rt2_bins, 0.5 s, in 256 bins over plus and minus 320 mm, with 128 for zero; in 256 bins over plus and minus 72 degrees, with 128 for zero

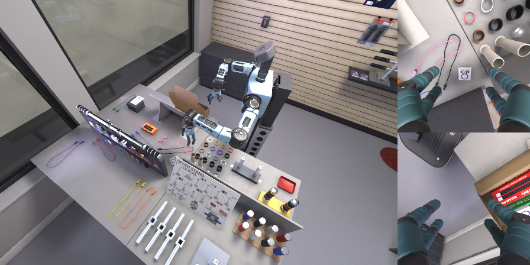R 365 -30 945, 9 -11 -99, 79 61 0, 72, tips 19 -44 131, 19 44 131, -19 43 131, -19 -44 131. L 427 476 996, 7 7 -100, -70 72 0, 76, tips 18 46 131, 19 -46 131, -19 -46 131, -19 46 131. Base. Camera 174 1103 1930, 17 -59 -79, -95 -31 3

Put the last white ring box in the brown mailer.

0 128 128 128 128 128 128 90 128 128 128 128 128 128 128 128 128 128 128 128 154 149 106 122 134 126 80 128 128 128 128 128 128 128 128 128 128 128 128 128 128 128
